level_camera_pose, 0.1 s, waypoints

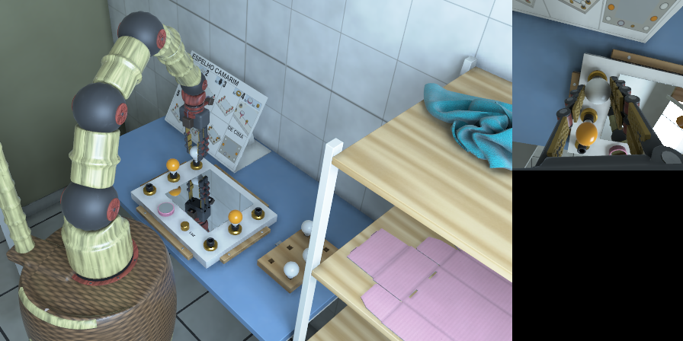R -154 1201 1461, 0 100 1, 85 0 -53, 43. Base. Camera 1307, 3 66 75, 100 -5 0
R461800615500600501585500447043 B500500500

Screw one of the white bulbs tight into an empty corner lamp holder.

R461800615500600501585500447039
